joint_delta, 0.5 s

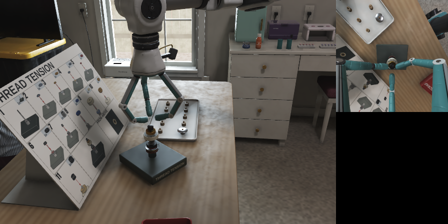R joints 73 26 -78 78 -106 91 109, 569 -46 114, 0 0 -100, -53 85 0, 22, tips 0 -17 168, 15 9 168, -15 9 168. Torso joints 471. Base. Camera 300 582 494, 30 -84 -45, -95 -32 -3

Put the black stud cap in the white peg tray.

R488498495493492486498499i499500500m500500500 B500500500
